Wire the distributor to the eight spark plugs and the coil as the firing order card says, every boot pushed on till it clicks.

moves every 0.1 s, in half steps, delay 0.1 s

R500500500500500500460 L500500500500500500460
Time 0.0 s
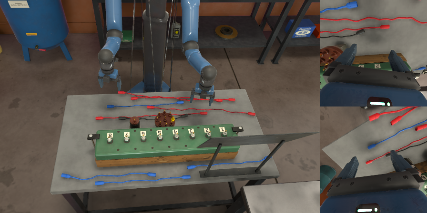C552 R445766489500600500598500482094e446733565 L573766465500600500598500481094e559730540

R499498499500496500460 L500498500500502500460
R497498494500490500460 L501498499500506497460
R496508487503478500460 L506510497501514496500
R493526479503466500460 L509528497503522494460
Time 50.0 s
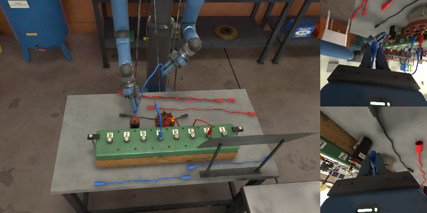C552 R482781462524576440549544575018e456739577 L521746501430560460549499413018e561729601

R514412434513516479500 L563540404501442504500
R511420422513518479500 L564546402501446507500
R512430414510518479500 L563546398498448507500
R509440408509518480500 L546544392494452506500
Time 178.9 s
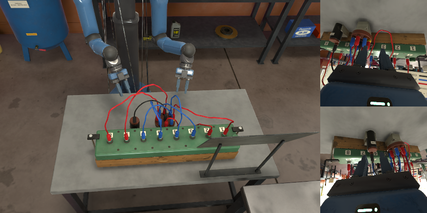C552 R468756468534577446585500553036e412740565 L545757474489576437598500482036e514742575

done
